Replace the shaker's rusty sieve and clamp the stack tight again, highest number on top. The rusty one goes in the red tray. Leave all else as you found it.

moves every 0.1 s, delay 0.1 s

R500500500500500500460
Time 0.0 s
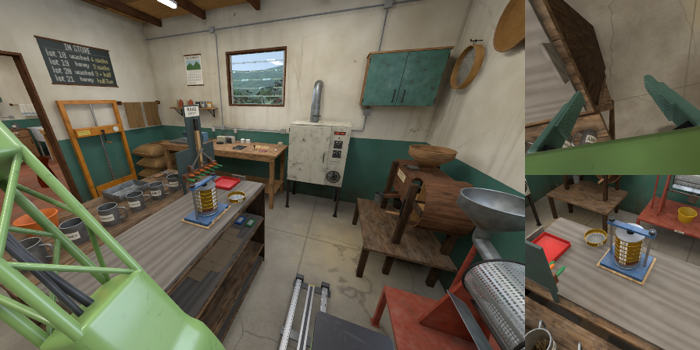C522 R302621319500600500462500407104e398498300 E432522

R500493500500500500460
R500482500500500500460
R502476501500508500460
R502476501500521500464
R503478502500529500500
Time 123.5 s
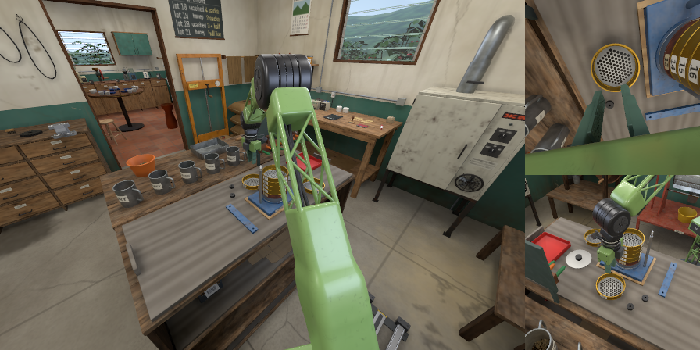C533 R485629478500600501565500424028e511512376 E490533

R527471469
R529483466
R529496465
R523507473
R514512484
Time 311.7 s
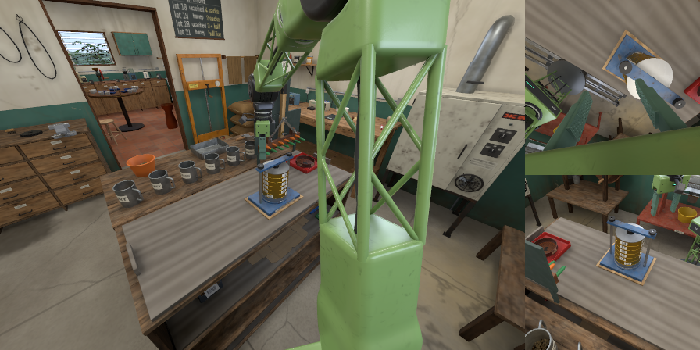C533 R499586417500600500491500600088e525476315 E490533

R511496460500469500500
R508506469500478500500
R505512481499489500500
R502510492499496500500
hold
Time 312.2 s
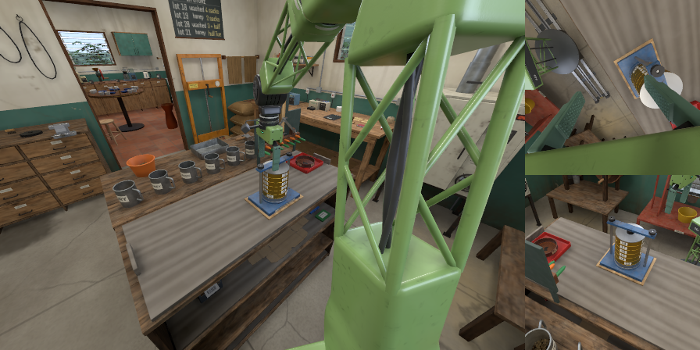C533 R502589403500600500457500591104e528473303 E490533

hold
hold
hold
R500500500
R500501500
R499502500
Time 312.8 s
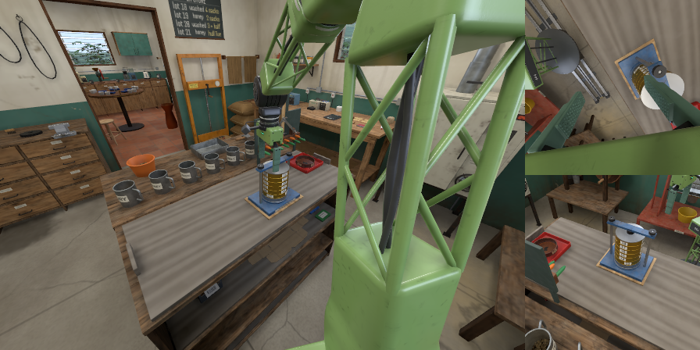C533 R502589403500600500458500591104e528473303 E490533

hold
hold
hold
hold
hold
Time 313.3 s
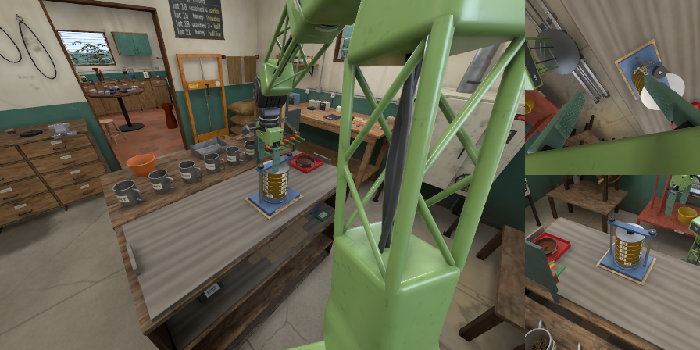C533 R502589403500600500458500591104e528473303 E490533

hold
hold
hold
hold
hold
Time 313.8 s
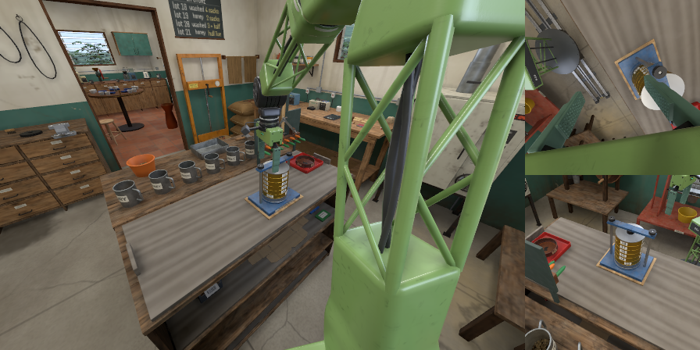C533 R502589403500600500458500591104e528473303 E490533

done
